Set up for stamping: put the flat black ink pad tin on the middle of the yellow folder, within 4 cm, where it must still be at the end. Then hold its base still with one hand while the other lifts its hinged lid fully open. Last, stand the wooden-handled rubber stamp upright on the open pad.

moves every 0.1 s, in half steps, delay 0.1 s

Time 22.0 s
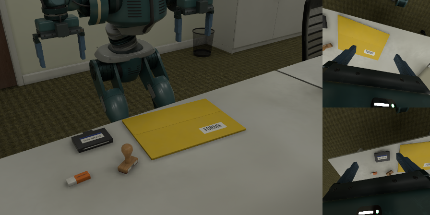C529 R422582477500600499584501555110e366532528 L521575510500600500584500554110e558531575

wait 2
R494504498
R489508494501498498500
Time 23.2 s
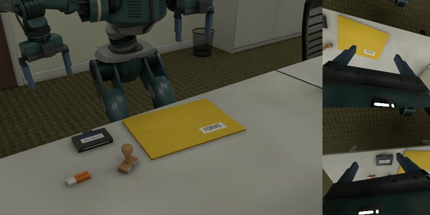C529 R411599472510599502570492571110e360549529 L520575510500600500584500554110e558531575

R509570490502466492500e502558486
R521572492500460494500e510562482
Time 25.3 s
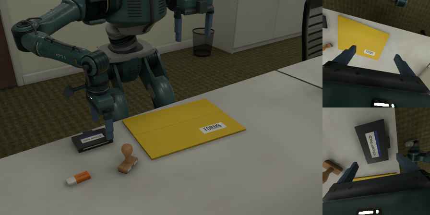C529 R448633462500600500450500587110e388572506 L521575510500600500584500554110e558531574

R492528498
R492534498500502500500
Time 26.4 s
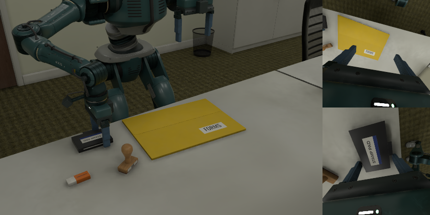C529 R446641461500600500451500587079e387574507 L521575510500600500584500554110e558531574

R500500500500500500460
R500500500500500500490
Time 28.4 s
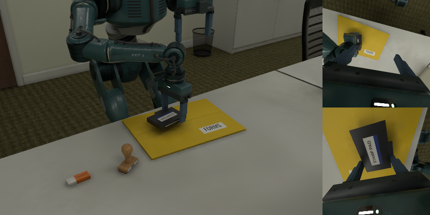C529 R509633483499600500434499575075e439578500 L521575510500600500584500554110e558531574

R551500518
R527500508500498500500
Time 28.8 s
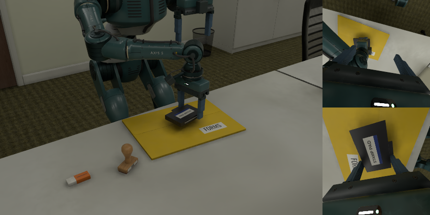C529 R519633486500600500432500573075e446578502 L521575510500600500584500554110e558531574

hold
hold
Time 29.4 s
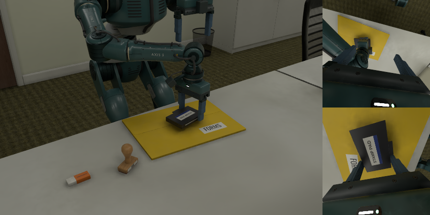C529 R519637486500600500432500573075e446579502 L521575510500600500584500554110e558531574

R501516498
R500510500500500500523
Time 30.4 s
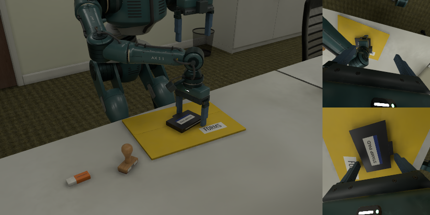C529 R519639486500600500432500573098e447580503 L521575510500600500584500554110e558531574

L524512516493498508460
R500492500 L544520526489496515460
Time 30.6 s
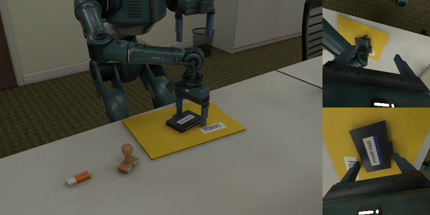C529 R519639486500600500432500573098e447580503 L523577511497600498584504554101e562532577

R500484500498500499512 L556528534485496521465
R496476499494500494500 L553534531482496524500
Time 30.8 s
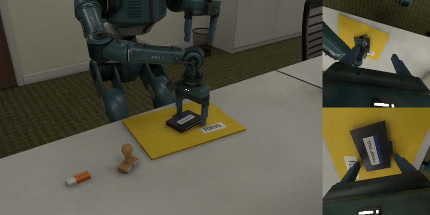C529 R519637486500600499432501573100e446579502 L529580515490599492582513555083e572536584

R492472498489500488500 L541540523481496526500
R487476496482500484500 L521544507480496525500e552544554
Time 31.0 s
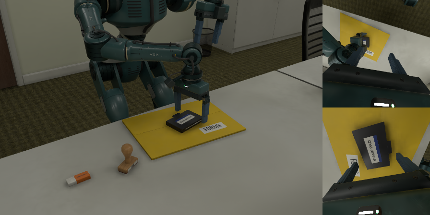C529 R518634486505600495432507573110e442578501 L534584518480597484580525555066e581542592

R487480496477500478500 L503546490479494527500
R484484497476500476500 L493546483479494527500
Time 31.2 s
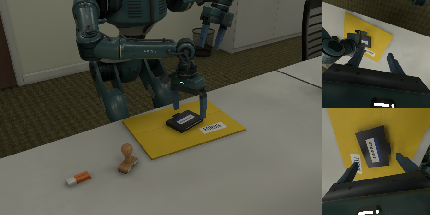C529 R517632485513598486433519572110e436578500 L534589517471593476575538554066e585547597

R482486497476500476500 L491546481479496527500
R482488498476500476500 L491546481479496527500
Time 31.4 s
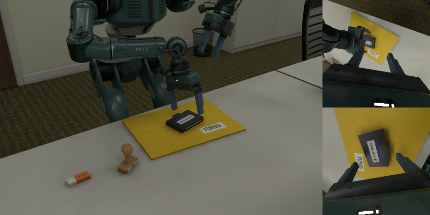C529 R515630485522595477435532569110e428579499 L533594515462587468570550552066e588553600

R482488498476500476500 L490546480479494527500
R481490500476500478500 L490546480479494527500
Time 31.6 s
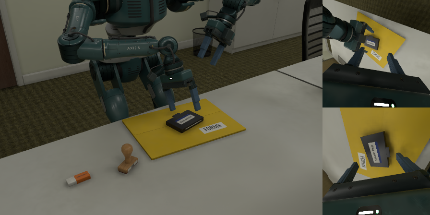C529 R513629485531590468439544565110e421580499 L532600512454579460563561549066e589560603

R483490501476498478500 L491544481479496527500
R485494500481498481500 L493544483476494528500
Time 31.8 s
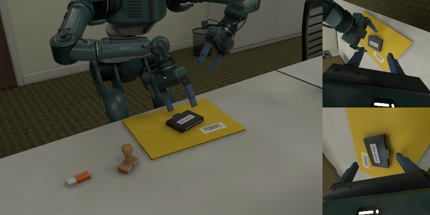C529 R511628485538583460443556560110e416581500 L531604510447571453555571544066e590567605

R487500500486500485500 L493544483476494528500
R494508498490500491500 L493544483479496527500
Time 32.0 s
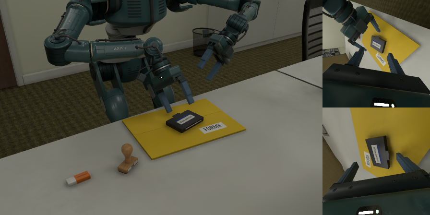C529 R509627485543578455446562557110e412582500 L530609508441560446546580538066e590575609

R499514497 L491546481480494525500
R503512497 L486544479483494520500e481560507
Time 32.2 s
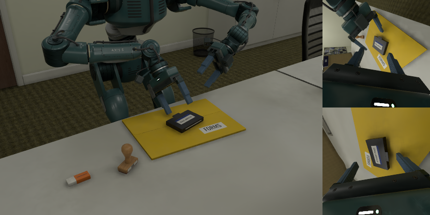C529 R509629484544577454447564555110e411583501 L529614506436549441537587533066e588583610

R503510497500500500500 L481544475489496515500e475552492
R501506498 L474542471493498508500e471542478
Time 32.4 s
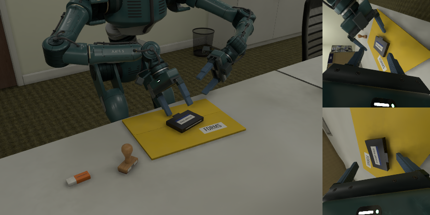C529 R509629484544577454447564555109e411583501 L527619503434542438531591529066e585589610

L468542469497500503500e472532470
L471538472
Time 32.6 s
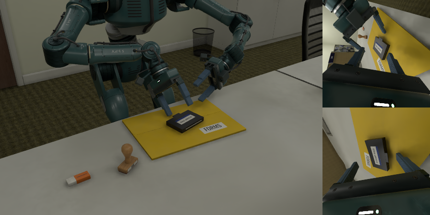C529 R509630484544577454447564556109e411583501 L524623500434540437529591528066e582593606

L477536478
L488526486
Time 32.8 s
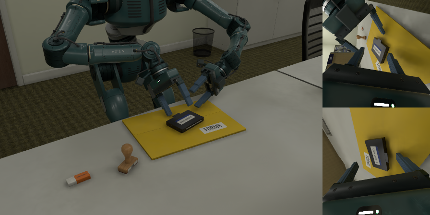C529 R509630484544577454447564556109e411583501 L521627498434540437529592528066e580595604

L495520494
L501514498
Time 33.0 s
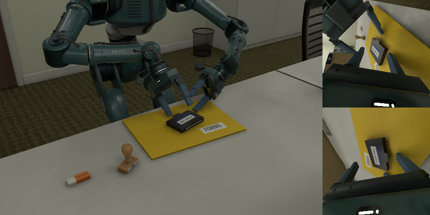C529 R509630484544577454447564556109e411583501 L520630497434540437529591528066e578597603

L500508500
L500508500
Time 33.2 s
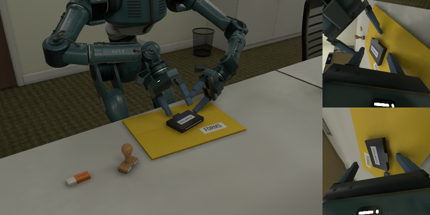C529 R509630484544577454447564555109e411583501 L520630497434540437529592528065e578597603

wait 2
R501500498 L499502497
R501496498 L499496497
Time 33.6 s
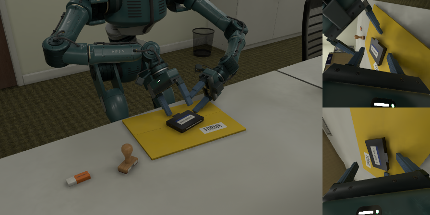C529 R509629484544577454447564556109e411583501 L520630497434540437529592528065e578597603

R504496493 L492496498
R510496488 L487496496
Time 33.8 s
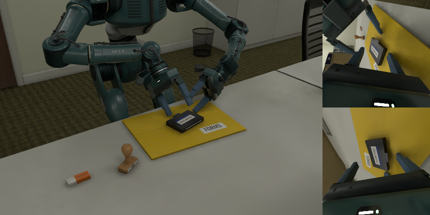C529 R510629483544577454447564556110e411583501 L520629497434541437529591528066e578596603

R515498486 L482498492
R516500484 L482500490
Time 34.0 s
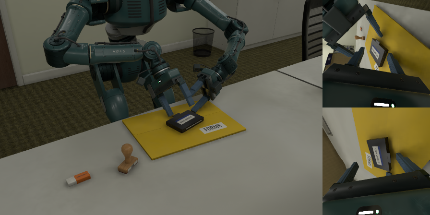C529 R511629482544577454447564555110e413583501 L518629496434540437529591528066e578596601

R512500487 L486500491
R509500492 L492500493
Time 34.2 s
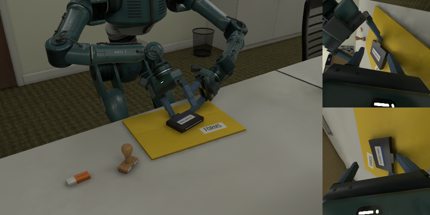C529 R513629480544577454447564555110e414583500 L516629495434541437529591528066e577596600

R505496497
R501490498 L498500499
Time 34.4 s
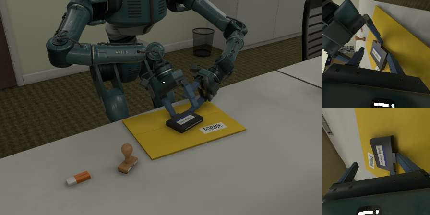C529 R513629480544577454447564556110e415583500 L516629494434541437529591528066e576596600

R501482498 L498500499
R501478496
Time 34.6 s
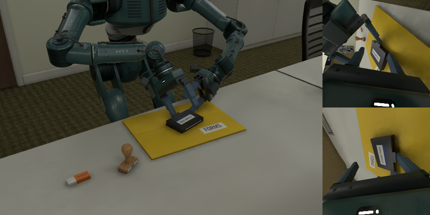C529 R513627480544577454447564555110e415582500 L515629494434541437529591528066e576596600

R504476495e504482495
R506476495 L499500497
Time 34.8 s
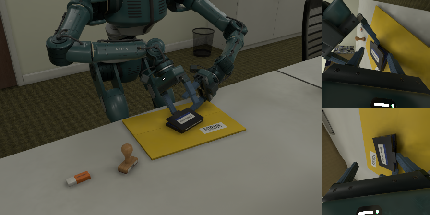C529 R514624479544577454447564555110e415580500 L515629494434541437529591528066e576596600

R506482495
R503490497 L500498500
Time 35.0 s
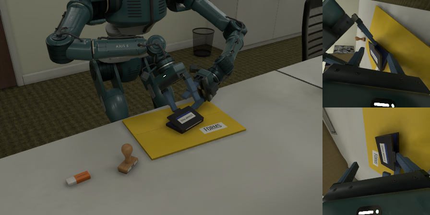C529 R514622479544577454447564555110e416579499 L515629494434540437529591528066e576596599

R501494498 L502486501
L500476500
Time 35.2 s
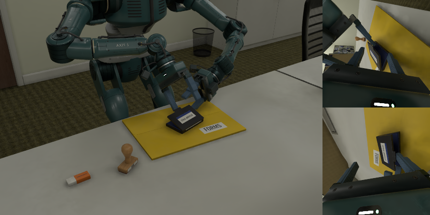C529 R515621479544577454447564555110e416579499 L515628494434540437529591528066e577595599

L492482493
L487496488
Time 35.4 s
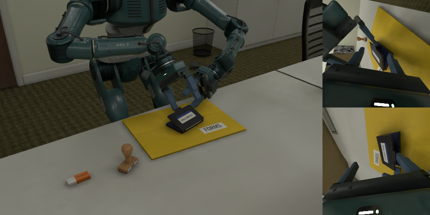C529 R515621479544577454447564555110e416579499 L515626493434541437529591528066e577594598

R501500498 L488508490
R501502498 L495514494
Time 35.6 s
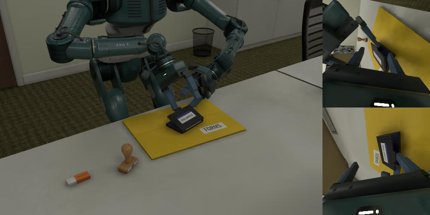C529 R515621478544577454447564556110e416579499 L513626492434541437529591528066e576595597

R506508495
R509514490 L500506500
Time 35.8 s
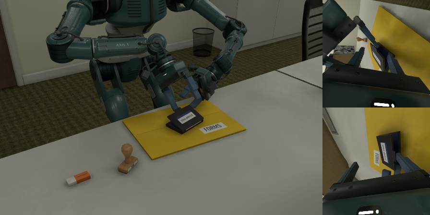C529 R515622478544577454447564555110e416579499 L513627492434540437529592528065e575595597

R510502488
R510484488
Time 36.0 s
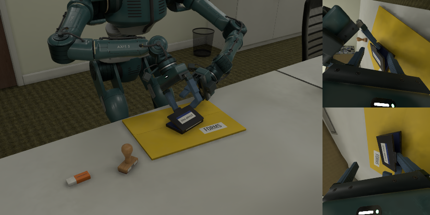C529 R516622477544577454447564556110e417579499 L513627492434540437529592528065e575595597

R512470483
R513466473
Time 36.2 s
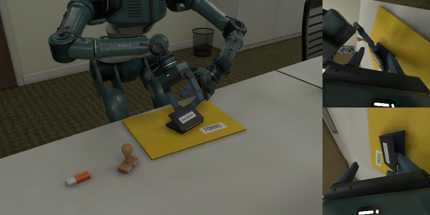C529 R517619475544577454447564556110e418578499 L513627492434540437529592528065e575595597

R517468466
R521474460
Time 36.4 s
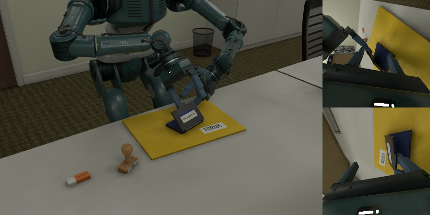C529 R519615471544577454447564556110e420576498 L513627492434540437529592528065e575595597

R525482460
R529490461
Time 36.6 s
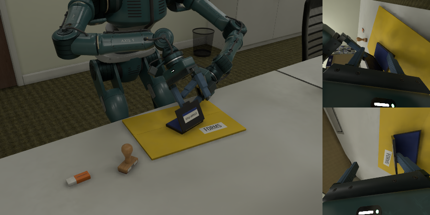C529 R521613468544577454447564556110e422575498 L513627492434540437529592528065e575595597

R532502464
R532512466
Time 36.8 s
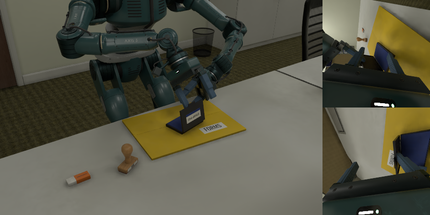C529 R525613463544577454447564556110e427575498 L513627492434540437529592528065e575595597

R529522469
R525528474
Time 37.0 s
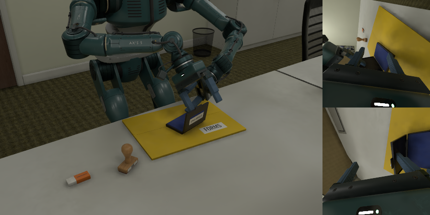C529 R529615459544577454447564556110e431575498 L513627492434540437529592528065e575595597

R519528481
R512522489
